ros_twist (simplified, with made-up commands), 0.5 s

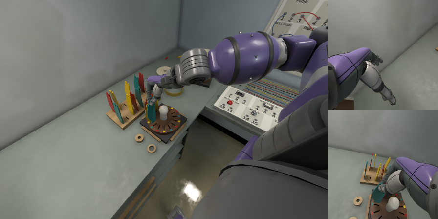R 403 -230 212, 9 33 -94, 99 -10 6, 0, tips 15 40 124, 17 53 125, 7 45 63, -10 43 56. L 448 271 412, 0 0 -100, -100 0 0, 96, tips 15 12 123, 21 -106 124, 4 -106 125, -13 -107 122. Base. Head -41 49. Camera 114 -51 557, 49 -42 -76, -65 -76 0

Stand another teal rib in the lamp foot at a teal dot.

right_twist: {linear: {x: 0.000, y: -0.009, z: -0.044}, angular: {x: 0.00, y: 0.00, z: 0.00}}
right_gripper: {position: 0.000}
right_thumb: {thumb_x: 0.000, thumb_y: 0.000, thumb_z: 0.000}
right_index: {index_x: 0.000, index_y: 0.000, index_z: 0.000}
right_middle: {middle_x: 0.000, middle_y: 0.000, middle_z: 0.000}
right_ring: {ring_x: 0.000, ring_y: 0.000, ring_z: 0.000}
left_twist: {linear: {x: 0.000, y: 0.000, z: 0.000}, angular: {x: 0.00, y: 0.00, z: 0.00}}
left_gripper: {position: 0.096}
left_thumb: {thumb_x: 0.000, thumb_y: 0.000, thumb_z: 0.000}
left_index: {index_x: 0.000, index_y: 0.000, index_z: 0.000}
left_middle: {middle_x: 0.000, middle_y: 0.000, middle_z: 0.000}
left_ring: {ring_x: 0.000, ring_y: 0.000, ring_z: 0.000}
cmd_vel: {linear: {x: 0.000, y: 0.000}, angular: {z: 0.000}}
head: {pan: 0.00, tilt: 0.00}
